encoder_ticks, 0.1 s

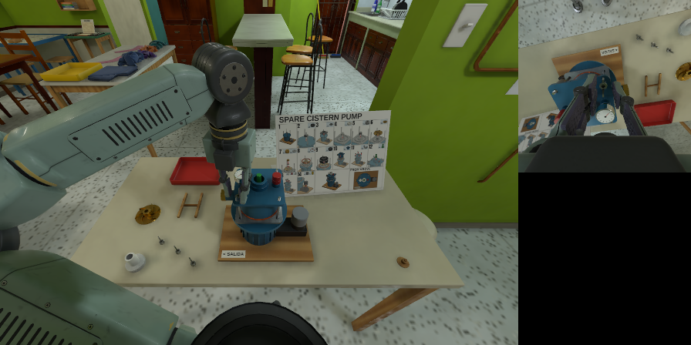R joints -78 108 59 125 56 103 -45, 541 52 256, -1 0 -100, 20 98 -1, 26. Torso joints 618. Base. Head 0 43. Camera 239 0 593, 73 0 -68, 0 -100 0
1158,3276,2721,3475,2689,3218,1539,26,618,0,0,2048,2049,2538

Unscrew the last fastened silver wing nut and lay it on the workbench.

1165,3259,2725,3489,2705,3217,1577,21,619,0,0,2048,2049,2537
